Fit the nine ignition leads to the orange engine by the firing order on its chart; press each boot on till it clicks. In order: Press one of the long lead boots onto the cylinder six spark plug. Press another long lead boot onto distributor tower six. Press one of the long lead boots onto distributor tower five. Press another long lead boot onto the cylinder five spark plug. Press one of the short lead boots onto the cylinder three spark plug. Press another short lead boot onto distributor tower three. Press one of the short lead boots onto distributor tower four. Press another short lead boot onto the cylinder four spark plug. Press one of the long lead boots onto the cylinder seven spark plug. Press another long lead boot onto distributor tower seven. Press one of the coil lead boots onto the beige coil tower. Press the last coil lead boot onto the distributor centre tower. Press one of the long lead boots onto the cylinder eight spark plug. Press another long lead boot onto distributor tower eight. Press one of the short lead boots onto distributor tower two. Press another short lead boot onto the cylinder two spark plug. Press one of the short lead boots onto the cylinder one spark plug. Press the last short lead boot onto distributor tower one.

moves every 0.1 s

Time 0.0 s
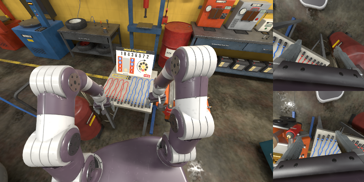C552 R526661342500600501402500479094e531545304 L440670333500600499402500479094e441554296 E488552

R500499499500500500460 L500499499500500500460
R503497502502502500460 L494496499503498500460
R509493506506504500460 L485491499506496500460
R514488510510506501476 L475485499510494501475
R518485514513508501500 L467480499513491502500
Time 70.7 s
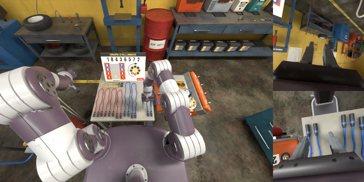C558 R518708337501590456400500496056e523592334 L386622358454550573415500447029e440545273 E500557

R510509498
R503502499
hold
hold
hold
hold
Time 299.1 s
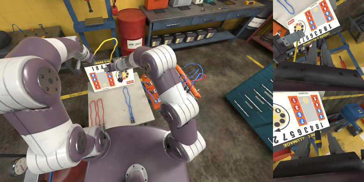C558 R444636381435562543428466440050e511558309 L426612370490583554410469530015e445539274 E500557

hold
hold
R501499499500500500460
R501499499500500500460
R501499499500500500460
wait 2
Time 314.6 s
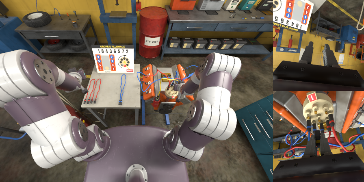C558 R574671369509574566401503511015e560563308 L398624362463550578410500457032e439540279 E500557

R494520515506487504500 L459491489500488500500
R497519515 L467493490500490500500
R499515511502497501500 L477495493
R500507505 L488497496500497501500
hold
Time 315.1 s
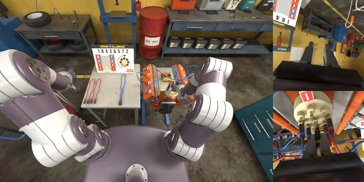C558 R573679375500571570400499501015e565573314 L386622359454550574415500447032e436540278 E500557

hold
hold
hold
hold
R501500500
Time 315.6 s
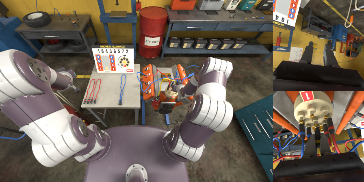C558 R573679375500571570400499501015e565572314 L386622359454550573415500447032e436540278 E500557

R502500500
hold
hold
R500499498
hold
hold
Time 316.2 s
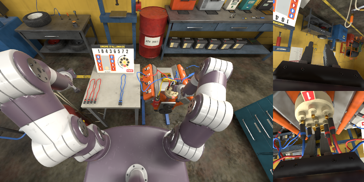C558 R574679375500571570400500501015e565573314 L386622359454550573415500447032e436540278 E500557

hold
R500503498
R500507498501500500500
R500508498
R500507498
R500506499501500500500
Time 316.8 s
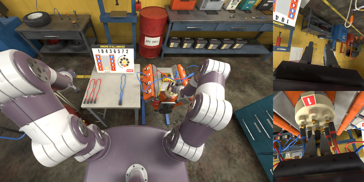C558 R574683375500571571400500501015e566576315 L386622359454550573415500447032e436540278 E500557

R500505499
hold
hold
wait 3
R499499497
hold
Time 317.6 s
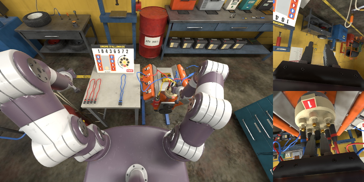C558 R574684375500570572400500501015e566577316 L386622359454550573415500447032e436540278 E500557

hold
hold
R499504497
R499509497
R499512497
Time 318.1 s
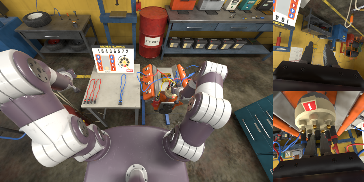C558 R574686376500569573400500501015e567579317 L386622359454550573415500447032e436540278 E500557

R499513497
R499513497
R499508497
R499503497
R499498497
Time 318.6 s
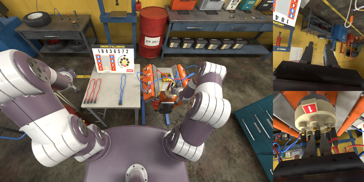C558 R574687375501569572400500501015e567580317 L386622359454550573415500447032e436540278 E500557

R499497497
hold
hold
hold
R499497497500500500517
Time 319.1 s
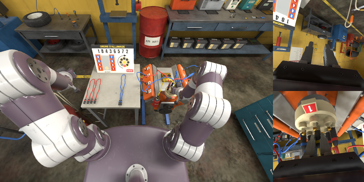C558 R574687375500570572400500501015e566580316 L386622358454550573415500447032e436540277 E500557

hold
hold
hold
R500498499
R500493494
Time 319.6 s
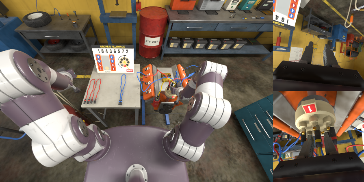C558 R574686374500570571400500501032e566579317 L386622359454550573415500447032e436540278 E500557

R500487487
R500481481
R500476477
R499472474
R500469474500501501497
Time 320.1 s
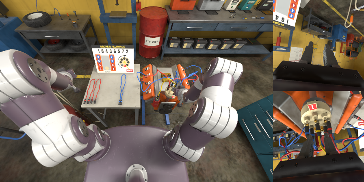C558 R574675365501570572400500501032e566568308 L386622359454550573415500447032e436540278 E500557

R503464478501503500500
R506459484502505499500
R509454492504508499500
R513450498505511498500
R518450501506513498500
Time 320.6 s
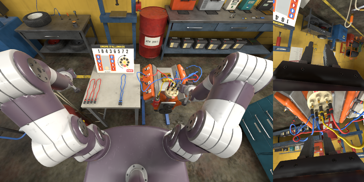C558 R578651358513565575401501515029e559551292 L386622359454550573415500447032e436540278 E500557

R523451501506514498500
R530455501507515498500
R534459501507516498500e492486481
R537463501507517498500e495488488 Le499499502
R536467501506517498500e498489493 Le500501501
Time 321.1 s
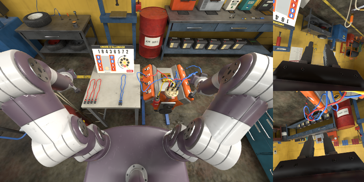C558 R595630359536555576409501542029e553543280 L386623359454550573415500447032e436541279 E500557

R530474500505513499500
R523480499504510499500
R513488499
hold
R501499499
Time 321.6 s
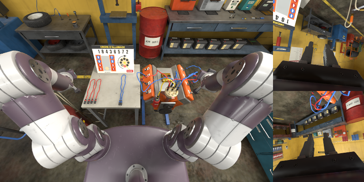C558 R603623359545551573415499552029e553541278 L386623359454550573415500447032e436541279 E500557

hold
B501500500
B507505500
B519513499
B532521498
B542526498
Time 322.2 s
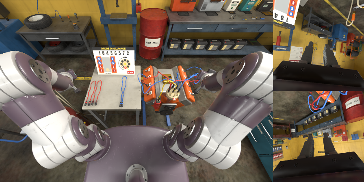C557 R602623360545551574415499552029e551541282 L385622360454549574415500447032e434541282 E500557

B547530498
R498500504 B547530497
B542527498
B533521498
L504496493501500500500 B520513499
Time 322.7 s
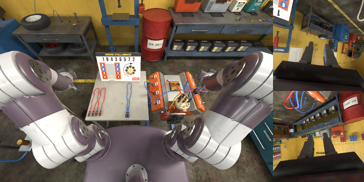C558 R603623358545551573415500553029e554541276 L387624358454550573415500447032e438541276 E500557

hold
hold
hold
hold
hold
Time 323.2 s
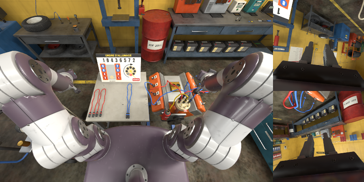C558 R602623359545551573415499552029e552541280 L386623359454550574415500447032e435541280 E500557

hold
hold
L500498498
hold
hold
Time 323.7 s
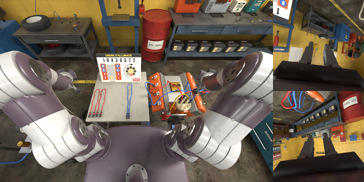C558 R603623359545551573415500552029e553541278 L386623359454550573415500447032e436541279 E500557

Re497506494 L513508502497503498524e503504498
L527519505493506496500e504504502
L539526506489509494500e504502508
L546529507487511493500
L550533507486513493500
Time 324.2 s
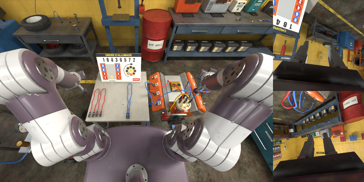C558 R603622359545551573415500553029e552541277 L401632361467563570410500457056e438541282 E500557

L550533506486513493500
L549532506486513494500
L549532506486513495500
L550531506486513495500
L550531505485513495500
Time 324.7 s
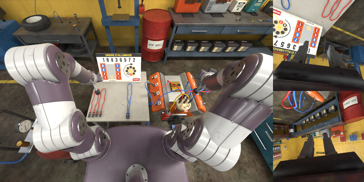C558 R603622359545551573415500553029e552541277 L426649365488582556402501478056e441545293 E500557

L550531504485513497500
L551531504485513498500
L552531504485513498500
L552531504485512499500
L552531504485512500500
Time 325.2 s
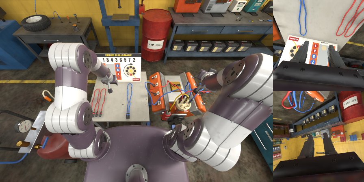C558 R603622359545551573415500553029e552541277 L451666368501595533400501500056e449555309 E500557

L550531504485512500500
L546534502485511501500
L541537501485510501500
L534542500485508502500
L526547498486506502500
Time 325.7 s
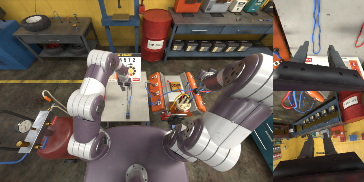C558 R603622359545551573415500553029e552541277 L473685369501600504402500518056e463573325 E500557

L516551496488504502500
L509551495491502502500
L505543496495501501500
L502533497498501500500
L501518498
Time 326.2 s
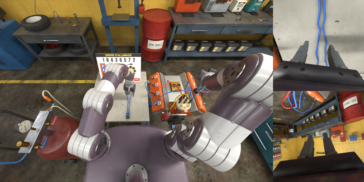C558 R603622359545551573415500552029e552541277 L478709368497599489402500522056e468597333 E500557

hold
hold
hold
L498512498501498500461
L497524497501496500500
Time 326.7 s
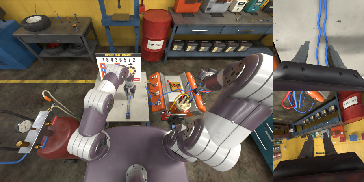C558 R603622359545551573415499552029e552541277 L479712368498599490402500521037e468600334 E500557

L497527496
L498524497501498499500
L498520497
L498515497
L499508498
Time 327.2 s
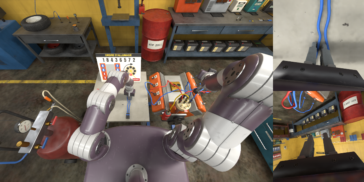C558 R603622359545551573415499552029e552541277 L478724367499600490402500518017e468610334 E500557

L500503498500500500483
hold
hold
hold
hold
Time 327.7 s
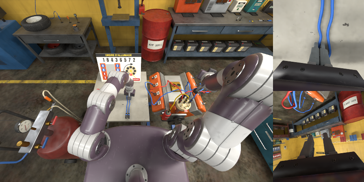C558 R603622359545551573415500552029e552541278 L478725367498600491402500517006e469610335 E500557

hold
L499494498
L498485498
L497476499
R497498498500499500527 L496471498
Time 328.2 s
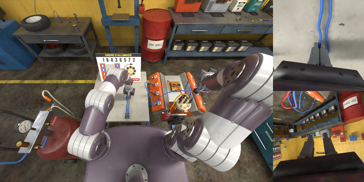C558 R602622359545551573415500552029e552541277 L477718366499600491402500517006e468604334 E500557

R483499497500496501500 L496466499
R468500498500492502500 L497463500
R454502498499489503500 L497463500499501496500
R445502498499486504500 L498465499498503492500
R440502498499483504500 L499468499497505490500
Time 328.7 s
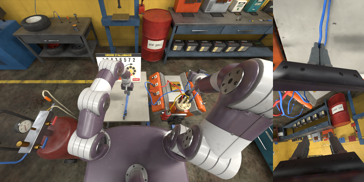C558 R582623358529554579407496537056e547540272 L476700367506599489402508520006e464589331 E500557

R439502498499482504500 L501470499497505488500
R439503498498482504500 L501472500499505488500
R439503498498481504500 L501475500502505488500
R439502497498480504500 L500478500505504489500
R439502497498480504500 L500480501507504490500
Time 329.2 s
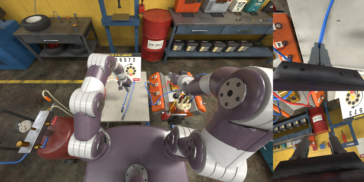C558 R551625357499557582401491505056e543538267 L477686367525596492408527529006e457578328 E500557

R440502496497480504500 L500480501508504491500
R440503496497480504500 L500480501509504492500
R440503495497480504500 L500479502511504494500
R440503495497480504500 L499479502512505496500
R440503495497480503500 L499478502512505497500
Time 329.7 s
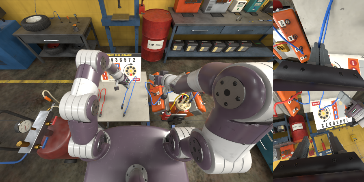C558 R520626356469561573405485472056e541537270 L477676369536593508415530543006e453569322 E500557

R441505494497480503500 L499478501512504498500
R442510494496481503500e495501512 L499478502512504498500e497482486
R444516494496483503500 L499478502512505498500
R449526494496484503500 L500478502512505498500
R456534494496486503500 L499478502513504499500
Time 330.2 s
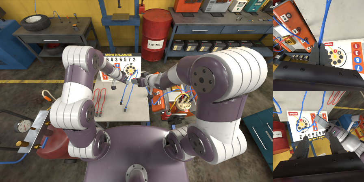C558 R491634354447564555418478447056e536540281 L477663370541588526419521555006e451559313 E500557

R464542495496489503500 L499479501513504499500
R471546495496491502500 L499478502513504499500
R478550495496493502500 L498479502513504499500
R483552495496494502500 L496483503513503499500
R485552496496495502500 L493491504512502500500
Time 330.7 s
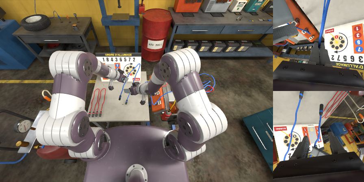C558 R478660352438566542427471438056e525556303 L476654372544578543423508564006e449556302 E500557

R486550496496495501500 L492498505511501500500
R488542496497496501500 L492503504509500500500
R491531497498497501500 L494504502507500500500
R496516497 L497502500
hold
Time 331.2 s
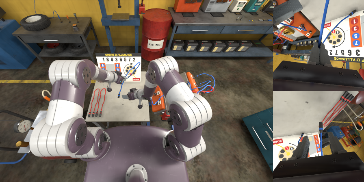C558 R473677351435567536431467435056e519571314 L473655374545573552424500565006e447561298 E500557

hold
hold
hold
R500500500
L501499499
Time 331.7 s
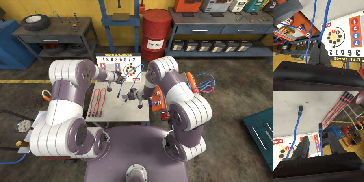C558 R473677351435567536431468435056e518571314 L472655374545573552424500565006e447560298 E500557

L502499499
Re494496511
Re494496511
hold
hold
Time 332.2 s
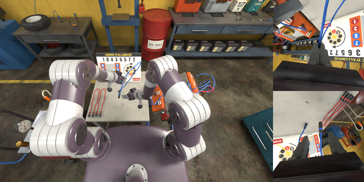C558 R473677351435567536431468435056e518571315 L473655374545573552424500565006e447561298 E500557

hold
hold
hold
hold
hold
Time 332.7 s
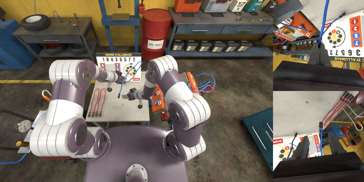C558 R473677351435567536431468435056e518571315 L473655374545573552424500565006e447561298 E500557

hold
hold
R491506503497499501494
R482514507494499502500
R475519510492498502500
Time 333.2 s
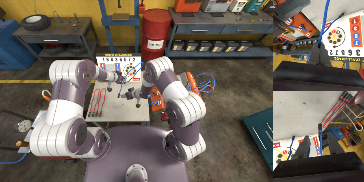C558 R468681354433568531432463437050e516574317 L473655374545573552424500565006e447561299 E500557

R474520510492498502500
R476518509494499502500
R480516507496500502500
R484513504
R488510503
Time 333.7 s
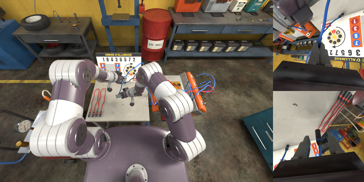C558 R457690358431568524434455439050e509585322 L473655374545573552424500565006e447560298 E500557

R494506501500500500500
hold
hold
R501499499500500500460
R501499499500500500460
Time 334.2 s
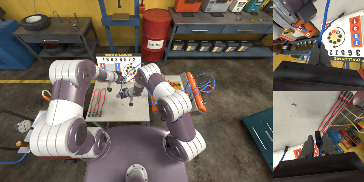C558 R456691358431569524434455439016e508587322 L473655374545573552424500565006e447561298 E500557

R501499499500500500471
hold
hold
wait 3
R501499500
hold
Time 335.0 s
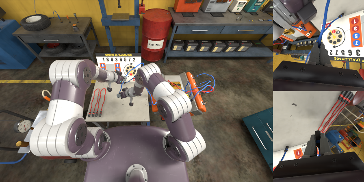C558 R456691358431569524434455439015e508587322 L473655374545573552424500565006e447561298 E500557

hold
hold
L501499499501500500528
hold
hold
hold
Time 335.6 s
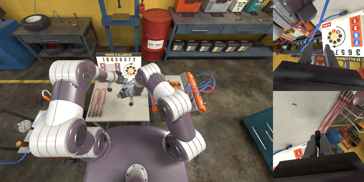C558 R456691358431569524434455439015e508587323 L473655374545572553424500565034e447561298 E500557

L499496496
L495491493
L492485489
L489480485
L486477482499500500500
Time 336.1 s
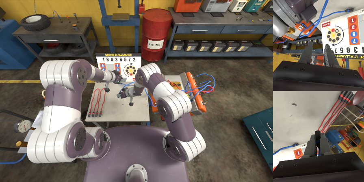C558 R456691358431569524434455439015e508587322 L470650370545572553424500565034e446556293 E500557

L484476482498499501500
L483480485496498501516
L482488491492496502500
L485495495492496502500
hold
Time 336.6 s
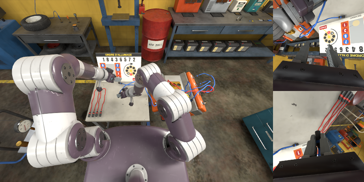C558 R456691359431569524434455439015e508588323 L460641364541577548421504561050e444548287 E500557

hold
hold
R502497499502500500500 L499499498499499501500
R504494501505501497500 L492499498495497502500
R507491503508503493500 L486499498492495504500
